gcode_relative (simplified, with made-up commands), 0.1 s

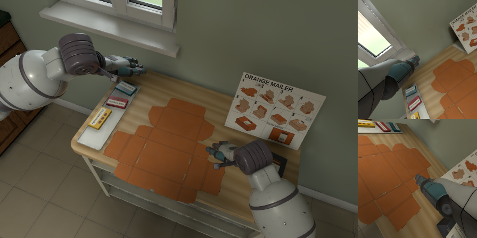R 628 -242 968, -24 -10 -96, 89 38 -26, 34, tips 72 128 92, 37 175 122, 7 189 126. L 699 193 1171, -5 2 -100, -100 7 5, 33, tips 72 -128 92, 37 -173 125, 6 -190 125. Base. Camera 224 -156 1823, 55 15 -82, 34 -94 6

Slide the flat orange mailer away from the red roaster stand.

T1 G91 G1 X2.3 Y-1.2 Z-11.5 A0.2 B0.0 C-0.2 S35.2
T1 M100 (index) 0.0 -0.3 1.1
T2 G91 G1 X-4.4 Y4.5 Z-22.5 A0.1 B0.7 C-1.5 S33.8
